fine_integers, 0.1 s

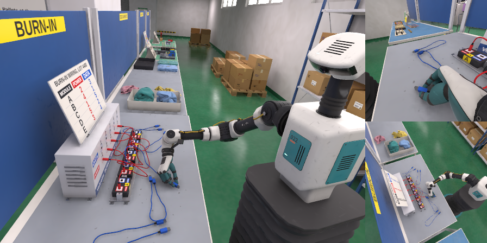R 361 -348 864, -36 53 -77, 82 57 0, 1, tips 17 34 125, 16 58 126, 7 43 74, -10 40 66, -21 40 59. Base. Camera 635 440 1619, -31 -84 -44, -95 31 8
36129,-34782,86404,-11567,-22080,-4242,132,1681,3426,12542,1602,5784,12576,654,4332,7448,-1007,3999,6630,-2112,3956,5910,0,0,0

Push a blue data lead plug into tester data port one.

36110,-34684,86250,-11566,-22088,-4267,0,1881,6326,11142,2102,3083,11177,653,4330,7163,-1008,3999,6347,-2112,3956,5711,-4,19,0
